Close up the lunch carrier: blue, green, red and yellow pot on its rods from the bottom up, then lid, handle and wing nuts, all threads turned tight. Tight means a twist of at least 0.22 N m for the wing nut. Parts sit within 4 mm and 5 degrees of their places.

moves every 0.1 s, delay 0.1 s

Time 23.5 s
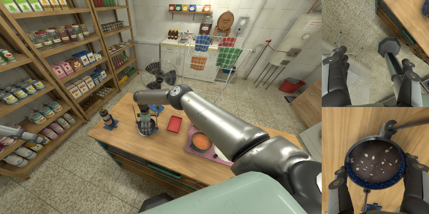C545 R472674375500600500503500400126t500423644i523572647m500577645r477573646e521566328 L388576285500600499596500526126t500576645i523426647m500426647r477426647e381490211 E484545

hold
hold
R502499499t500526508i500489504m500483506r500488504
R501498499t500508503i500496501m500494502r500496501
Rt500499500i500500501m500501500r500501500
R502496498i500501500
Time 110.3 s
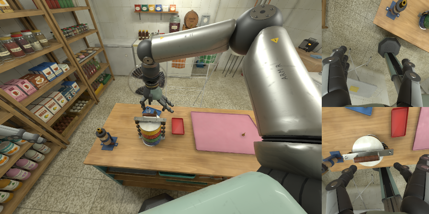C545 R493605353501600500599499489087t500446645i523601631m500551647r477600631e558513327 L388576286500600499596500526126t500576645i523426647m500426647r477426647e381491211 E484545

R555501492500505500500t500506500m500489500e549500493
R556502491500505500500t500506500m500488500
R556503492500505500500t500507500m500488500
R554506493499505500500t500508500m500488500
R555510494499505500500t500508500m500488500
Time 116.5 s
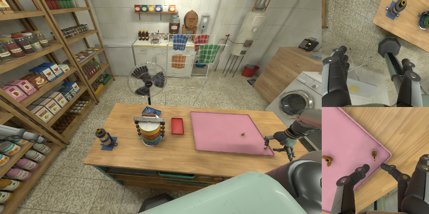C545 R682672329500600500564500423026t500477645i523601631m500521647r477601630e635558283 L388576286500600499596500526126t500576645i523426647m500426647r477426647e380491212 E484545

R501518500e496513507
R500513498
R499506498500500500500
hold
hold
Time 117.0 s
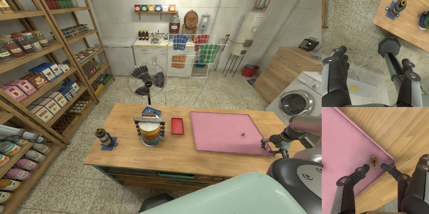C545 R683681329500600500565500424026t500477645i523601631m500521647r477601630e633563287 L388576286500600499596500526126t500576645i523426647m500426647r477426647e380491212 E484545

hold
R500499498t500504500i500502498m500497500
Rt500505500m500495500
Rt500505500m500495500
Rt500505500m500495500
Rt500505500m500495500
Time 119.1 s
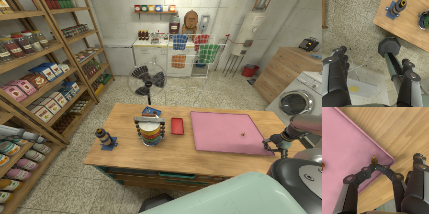C545 R683678329500600500565500424000t500492644i523589640m500506646r477588641e633562286 L388576286500600499596500526126t500576645i523426647m500426647r477426647e380491212 E484545

R489459504500502501500i500494503
R476462512500504501500
R464474519499505500500i500495502r500502499
R456486525499507500500i500496502
R453495528500508500500
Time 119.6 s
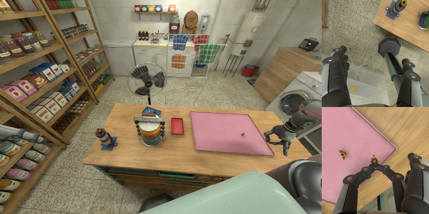C545 R674660335500600500561500421000t500492644i523581644m500506646r477587641e637556278 L388576286500600499596500526126t500576645i523426647m500426647r477426647e380491212 E484545

R453499529500508500500
R453499527500508500500
R452498525500508501500
R452495522500508501500
R450492521500508500500
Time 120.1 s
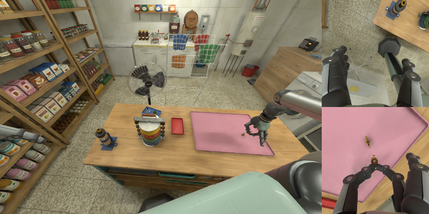C545 R649659349500600500548500413000t500492644i523578645m500506646r477589640e635555284 L388576286500600499596500526126t500576645i523426647m500426647r477426647e380491212 E484545

R449489517501507500500
R448486514501507500500
R449483509500507500500
R450481505500507500500
R449477502500507500500
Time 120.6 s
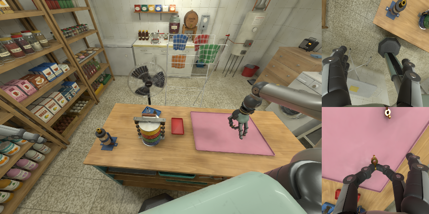C545 R622653359500600500536500407000t500492644i523578645m500506646r477589640e632554290 L388576286500600499596500526126t500576645i523426647m500426647r477426647e380491212 E484545

R451475497500506501500e494492511 Le500500503
R452474494500505501500
R454473492500505500500
R455473491500505500500
R453472491500505501500e489485516 Le500500503
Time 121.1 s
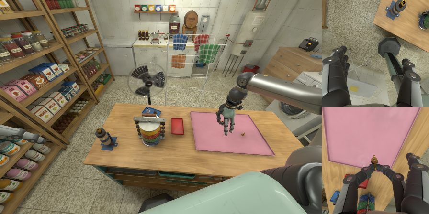C545 R595640358500600501525500403000t500492644i523578645m500506646r477589640e629551295 L388576286500600499596500526126t500576645i523426647m500426647r477426647e380491212 E484545

R454473491499505501500e486478518
R452471491500505500500e481472521
R453472490500505500500e479469520
R454472490500506501500e477466518
R454472490499506501500e473463518
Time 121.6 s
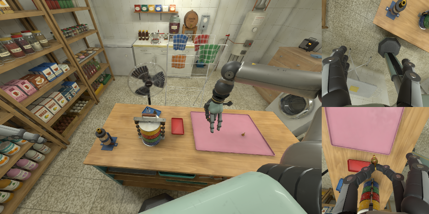C545 R570625353500600501516501401000t500492644i523578645m500506646r477589640e622539304 L388576286500600499596500526126t500576645i523426647m500426647r477426647e380491212 E484545

R455473491499505500500e471469519
R453474493500505500500e467471519
R449477494500505501500e463470518
R448481496500505501500e459475519
R447486499500504501500e457483520
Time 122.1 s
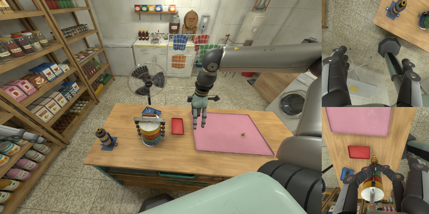C545 R544612349500600500506500400000t500492644i523578645m500506646r477589640e606521313 L388576286500600499596500526126t500576645i523426647m500426647r477426647e380491212 E484545

R448491501500504500500e455489520
R447494504500504500500e452491519
R447497505500504501500
R447499505500504501500
R454505505500504501500
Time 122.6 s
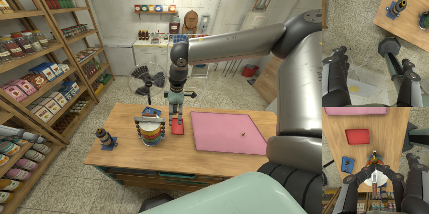C545 R515607351500600500498500400000t500492644i523578645m500506646r477589640e581514324 L388576286500600499596500526126t500576645i523426647m500426647r477426647e380491211 E484545

R464514504501503501500
R477519502
R490518501
R499513500500500500500
hold
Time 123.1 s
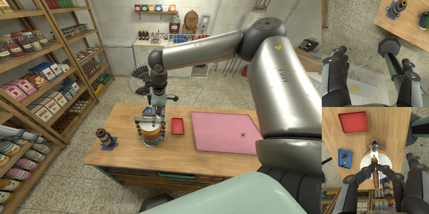C545 R498614353500600500493500400000t500492644i523578645m500506646r477589640e565519329 L388576286500600499596500526126t500576645i523426647m500426647r477426647e381491211 E484545

hold
hold
hold
hold
hold
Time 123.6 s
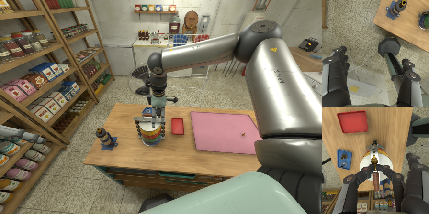C545 R498616353500600500493500400000t500492644i523578645m500506646r477589640e565520330 L388576286500600499596500526126t500576645i523426647m500426647r477426647e380491211 E484545

hold
hold
R503500499
R504500499
hold
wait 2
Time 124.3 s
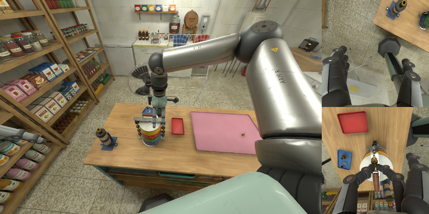C545 R498616353500600500493500400000t500492644i523578645m500506646r477589640e565520330 L388576286500600499596500526126t500576645i523426647m500426647r477426647e380491211 E484545

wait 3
R503501500498501500500
R506503500495501499500
R508504500493500499500
R508505500493500499500
R506507500495501499500
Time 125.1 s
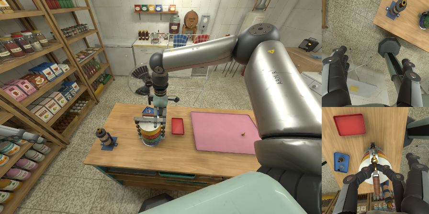C545 R500618353501600492493492401000t500492644i523578645m500506646r477589640e565521330 L388576286500600499596500526126t500576645i523426647m500426647r477426647e380491211 E484545

R504508499497500499500t500522487m500464474
hold
R501501499500500500500
R501499499
hold
Re498497499
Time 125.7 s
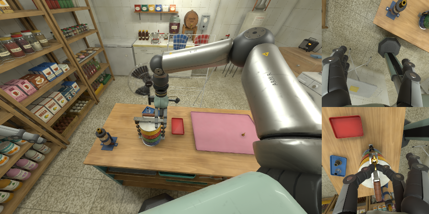C545 R501620353502599488492488401000t500492644i523578645m500506646r477589640e564523331 L388576286500600499596500526126t500576645i523426647m500426647r477426647e380491211 E484545

R501501499
R501503498
R501504499
R501504499
R501505499
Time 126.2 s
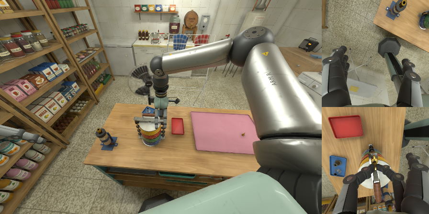C545 R501622353502599488492489401000t500492644i523578645m500506646r477589640e563523331 L388576286500600499596500526126t500576645i523426647m500426647r477426647e380491211 E484545

R501506499
hold
hold
R502500499
hold
Rt500517491m500471482
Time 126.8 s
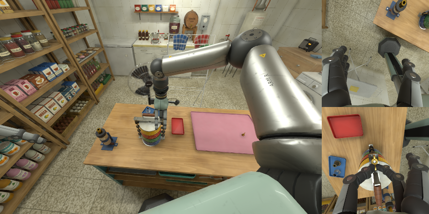C545 R501624353502599488492489401000t500492644i523578645m500506646r477589640e563524332 L388576286500600499596500526126t500576645i523426647m500426647r477426647e380491211 E484545

Rt500506497m500489495
Rt500499500m500500501
Rm500501500
Rt500499500
Rm500500499
Rt500497500m500502499
Rt500492500i500508496m500508499r500505497
R501500499t500486501i500514492m500513500r500507495
Rt500485501i500516491m500513501
Rt500486501i500513491m500512501
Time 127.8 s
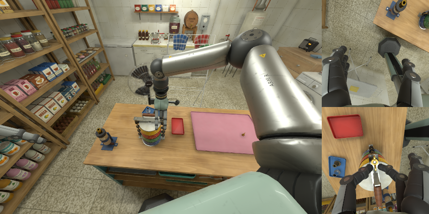C545 R501624353502599488492489401015t500483644i523585642m500515646r477592638e563524332 L388576286500600499596500526126t500576645i523426647m500426647r477426647e380491211 E484545

Rt500488500i500511492m500511500r500504496
Rt500488500i500504496m500511500r500504496
Ri500507494m500509500
Ri500504496r500505496
hold
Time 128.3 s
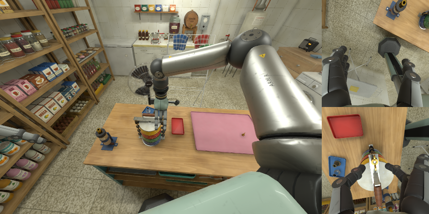C545 R501624353502599488492489401049t500465645i523598634m500532646r477595636e563524332 L388576286500600499596500526126t500576645i523426647m500426647r477426647e380491211 E484545

Ri500503497r500505496
R503499497502500501500i500502498r500504497
R504498494504500501500r500504496
R505497492505500501500
R505497490505500501500r500504496
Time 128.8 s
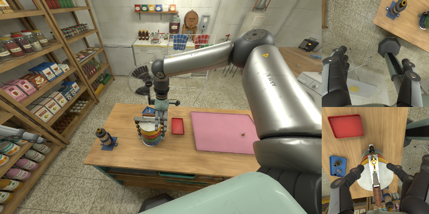C545 R502624352502600491492491401054t500463645i523602629m500535646r477600632e565524331 L388576286500600499596500526126t500576645i523426647m500426647r477426647e381491211 E484545

R505498490506499501500r500503498
R506498492505499501500
R509499493503500501500r500503497
R512500494
R514500491
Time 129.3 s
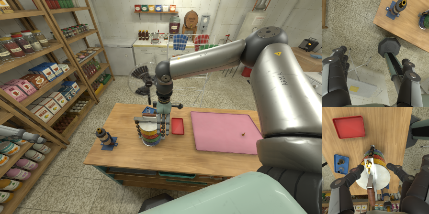C545 R505623348500600500493500400054t500463645i523602629m500535646r477601630e572523330 L388576286500600499596500526126t500576645i523426647m500426647r477426647e380491211 E484545

R513499486
R507499482
R501499480
R493499483t500502500
R487500488t500503500e484496502
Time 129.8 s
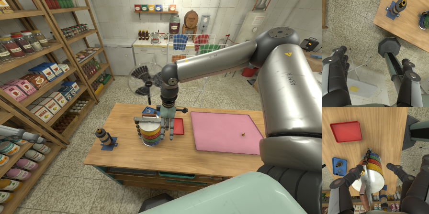C545 R508623341500600500493500400057t500460645i523602629m500535646r477603629e576523329 L388576286500600499596500526126t500576645i523426647m500426647r477426647e380491211 E484545

R483500495t500504500e480497503
R481499503
R484500510t500504499
R489500516
R497500519
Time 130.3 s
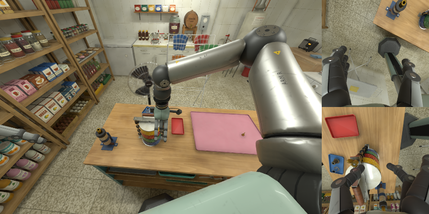C545 R501623340500600500493500400052t500465645i523602629m500535646r477603629e568522331 L388576286500600499596500526126t500576645i523426647m500426647r477426647e380491212 E484545

R505500519t500497500
R513500514t500495501
R519500508t500494501
R522500499t500494501
R522500492t500495501
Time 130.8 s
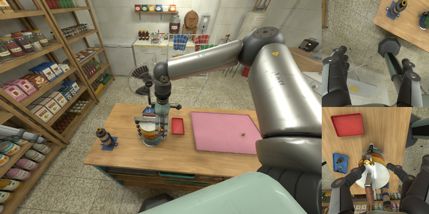C545 R503623348500600500493500400051t500466644i523602629m500535646r477603629e570523330 L388576286500600499596500526126t500576645i523426647m500426647r477426647e381491211 E484545

R517499485t500497501
R510499480
R501499479
R493500482t500502500
R486500489t500504499e484498503
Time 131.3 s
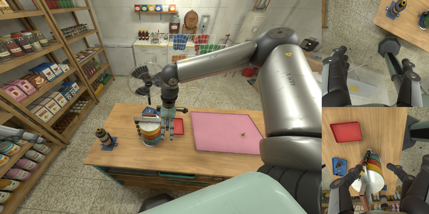C545 R509623341500600500493500400059t500458646i523602629m500535646r477603629e576523329 L388576286500600499596500526126t500576645i523426647m500426647r477426647e380491211 E484545

R482500495e480497503
R482499503t500505499
R484499510t500504499
R489499517t500503500
R496500520
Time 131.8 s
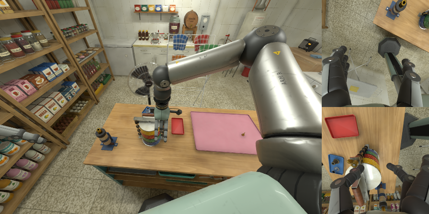C545 R501624340500600500492500400053t500464644i523602629m500535646r477603629e568522331 L388576286500600499596500526126t500576645i523426647m500426647r477426647e380491212 E484545

R506500519t500498501
R513500515t500496501
R519500507t500494501
R522500500t500494500
R521500492t500494500
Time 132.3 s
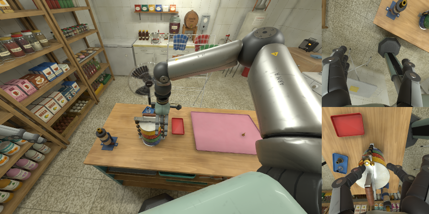C545 R503624348500600500493500400051t500466645i523602629m500535646r477603629e571523330 L388576286500600499596500526126t500576645i523426647m500426647r477426647e381491211 E484545

R518499484
R510499480
R501499480t500501500e499497499
R492500483t500503500
R485500488t500504500
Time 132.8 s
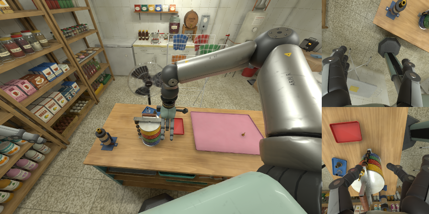C545 R509624341500600500493500400059t500458645i523602629m500535646r477603629e576523329 L388576286500600499596500526126t500576645i523426647m500426647r477426647e380491211 E484545

R482500495t500505500
R482499503t500506500
R484499511t500505500
R489499516t500503500
R497500519
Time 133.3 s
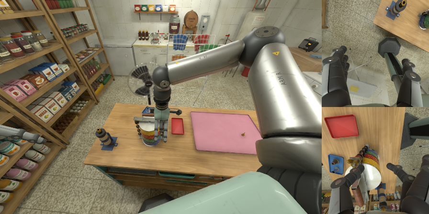C545 R501624340500600500492500400052t500465645i523602629m500535646r477603629e568523331 L388576286500600499596500526126t500576645i523426647m500426647r477426647e380491212 E484545

R505500519t500498500
R513500514t500496500
R520500508t500494500
R522500500t500494501
R522500492t500494501e515497496
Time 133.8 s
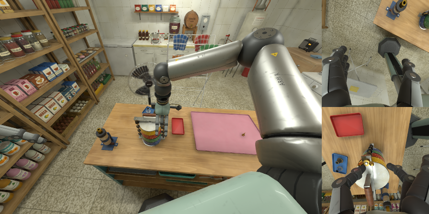C545 R503624348500600500493500400051t500467644i523602629m500535646r477603629e571523330 L388576286500600499596500526126t500576645i523426647m500426647r477426647e381491211 E484545

R517500485t500496500
R510499481
R501499480t500501500
R493499483t500503500
R486500489t500505500
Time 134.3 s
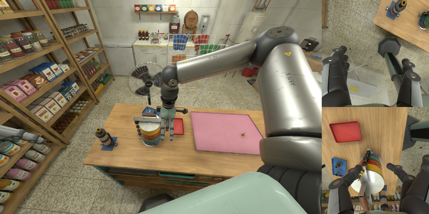C545 R508624341500600500493500400060t500458645i523602629m500535646r477603629e576522329 L388576286500600499596500526126t500576645i523426647m500426647r477426647e380491211 E484545

R482500495t500506500
R482499503t500506500
R483499511t500505499
R490500517
R497500520
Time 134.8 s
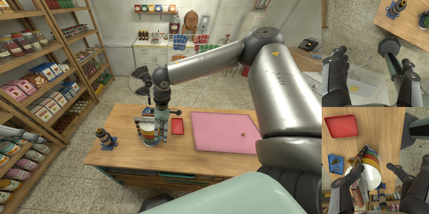C545 R500624340500600500492500400052t500465645i523602629m500535646r477603629e568523331 L388576286500600499596500526126t500576645i523426647m500426647r477426647e380491212 E484545

R506500518
R513500515t500496501
R518500508t500495501
R519499501t500494501e512498497
R517499495e510497497
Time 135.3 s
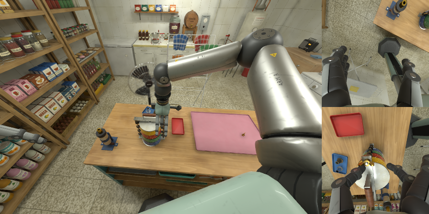C545 R503625348500600500493500400051t500466644i523602629m500535646r477603629e570524331 L388577286500600499596500526126t500576645i523426647m500426647r477426647e381491211 E484545

R513499492t500496501
R508499494
Rt500501500
hold
Rt500503500
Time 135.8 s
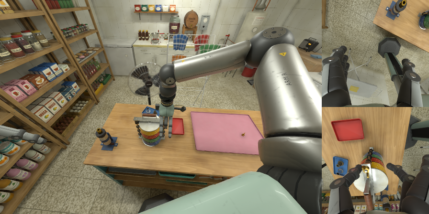C545 R507625346500600500493500400058t500459646i523602629m500535646r477603629e574523330 L388577286500600499596500526126t500576645i523426647m500426647r477426647e380491211 E484545

R501498499t500500499m500498500
R502492499m500495500
R502482499m500492500
R502470499m500489500
R504461499t500503500m500497499
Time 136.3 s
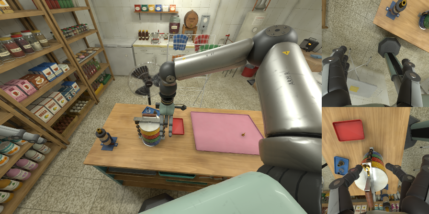C545 R508621346500600500493500400054t500459645i523602629m500531647r477603629e575521329 L388577286500600499596500526126t500576645i523426647m500426647r477426647e380491211 E484545

R519465500500498500500t500514499i500497503m500485496r500496503
R536475501500495500500t500503500i500501500m500498500r500500501e530488484
R548490502500494500500t500503500m500497501e538496483
R555502503500494500500t500503500i500501499
R556511503499493500500t500508501m500500501
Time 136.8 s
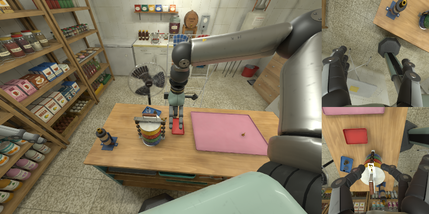C545 R521606347500600501499501400038t500465645i523603629m500521646r477602630e588514321 L388576286500600499596500526126t500576645i523426647m500426647r477426647e381491212 E484545

R554516503500493499500t500511500
R550520502500493499500t500505499i500501499m500491497r500499501
R548522501500493500500t500514495i500499501m500476490r500495504e533518483
R549523501500493500500t500502500i500502498m500502500r500501500e531517481
R549523502501492499500m500505502
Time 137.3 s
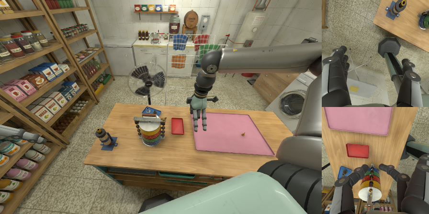C545 R549616349500600500512500401018t500476644i523600632m500512643r477601630e610524311 L388576286500600499596500526126t500576645i523426647m500426647r477426647e380491211 E484545

R548523502500492499500t500498502i500503497m500514505
R548523502500493500500i500503497
R549524501500493500500i500504497
R547523501500493499500
R549523502500492499500i500502498
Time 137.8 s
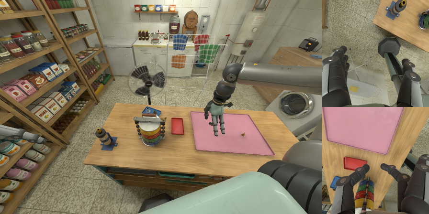C545 R575628350499600500526500403026t500477645i523601631m500521646r477602629e624536300 L388576286500600499596500526126t500576645i523426647m500426647r477426647e380491212 E484545

R547522502501492500500e516527481
R548523501501493500500e514527481
R549523501500493499500e511519485
R549523502500492499500e507514489
R547523502501492500500e505511491
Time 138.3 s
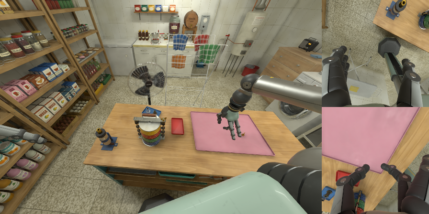C545 R602642352500600500539500408027t500477645i523603629m500521647r477602629e632549289 L388576286500600499596500526126t500576645i523426647m500426647r477426647e380491212 E484545

R547522502501493500500e503508493
R548522502501493499500e501506498
R547522502501493499500e499505503
R548522502500493500500e496506507
R548522502500492500500
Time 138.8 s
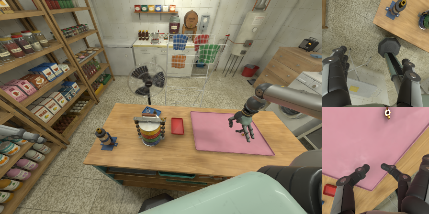C545 R628655354500600500551500414027t500477645i523603629m500521647r477602629e634553286 L388576286500600499596500526126t500576645i523426647m500426647r477426647e380491212 E484545

R547522503501492499500
R542519502501493499500
R537517501501494499500
R528512501501496500500e491512514
R518507500500498500500e492512511
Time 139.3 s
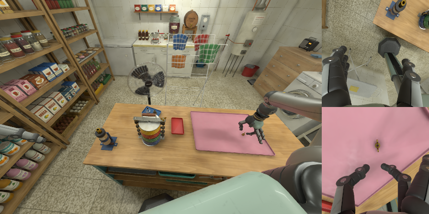C545 R652666355500600500563500422027t500477645i523603629m500521647r477602629e630556294 L388575286500600499596500526126t500576645i523426647m500426647r477426647e380491212 E484545

R508503499500499499500e495506505
hold
R499498498
hold
hold
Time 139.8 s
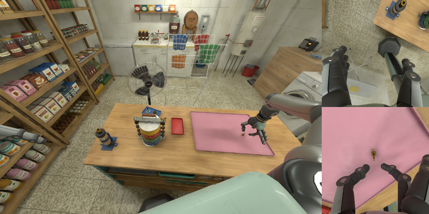C545 R657669356500600500564500423027t500477645i523603629m500521647r477602629e628559296 L388576286500600499596500526126t500576645i523426647m500426647r477426647e380491212 E484545

hold
hold
hold
R497498499
hold
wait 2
